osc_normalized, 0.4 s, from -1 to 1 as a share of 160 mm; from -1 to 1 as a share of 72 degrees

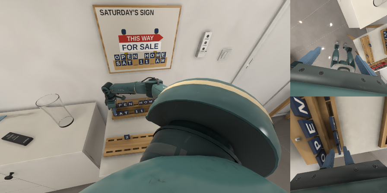R 534 -381 83, 0 -1 -100, -67 74 0, 27. L 384 164 541, 0 0 -100, 0 -100 0, 110. Base. Head -58 40. Camera 75 -72 649, 41 -65 -64, -85 -53 0

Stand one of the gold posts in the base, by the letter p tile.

[-0.286, -0.313, 0.382, 0.003, -0.001, 0.135, 0.35, 0.000, 0.000, 0.000, 0.000, 0.000, 0.000, -1.00, 0.000, 0.000, 0.000, 0.000, 0.000]
